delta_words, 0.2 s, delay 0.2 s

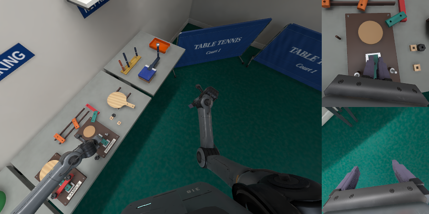R 269 769 334, -13 98 14, 81 2 58, 94. L -461 798 71, -34 87 36, 72 0 69, 13. Base. Camera 864, 0 93 36, 100 0 0

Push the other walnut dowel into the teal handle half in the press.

L up 2 open 27 B500500500
